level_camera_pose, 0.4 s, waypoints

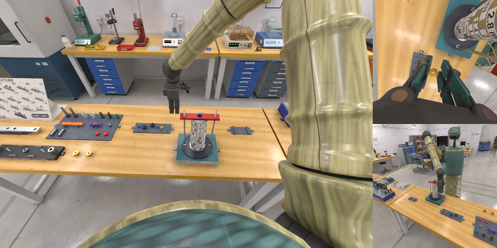R -65 528 624, -1 100 1, -3 1 -100, 23. Base. Head -15 46. Camera 781, 0 72 69, 100 0 0
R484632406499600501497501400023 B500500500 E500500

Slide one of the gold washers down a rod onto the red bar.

R496603388500600500497500400020
